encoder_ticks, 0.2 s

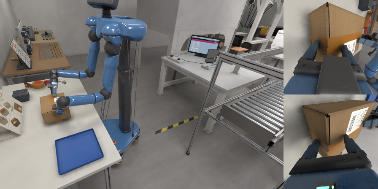R joints 3 8 98 43 -91 -3, 532 -84 103, 22 67 -71, -20 75 63, 82. L joints 10 7 99 44 -95 -8, 525 138 104, 24 -67 -71, -19 -75 64, 79. Torso joints 682. Base. Camera 474 1246 870, -46 -71 -53, -86 51 6
2077,2138,3163,2532,1016,2012,82,2164,2128,3176,2554,970,1961,79,682,0,0,2048

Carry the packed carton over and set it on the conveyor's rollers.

2075,2137,3219,2556,975,2044,76,2156,2125,3233,2578,940,2008,73,682,0,0,2048
